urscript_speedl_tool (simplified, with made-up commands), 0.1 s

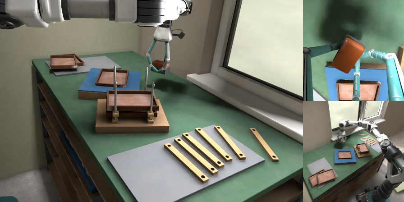R 69 396 1135, -1 100 3, -46 2 -89, 37, tips 0 -41 198, 5 16 194, -6 16 194. Base. Camera 1290, 4 44 90, 100 -8 0

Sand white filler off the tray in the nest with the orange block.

speedl(in_tool([-0.046, 0.001, 0.000, -0.03, -0.05, -0.69]), a=5)
rq_move(223)
set_thumb([0.000, 0.000, 0.000])
set_index([0.000, 0.000, 0.000])
set_middle([0.000, 0.000, 0.000])
set_base([0.000, 0.000, 0.00])
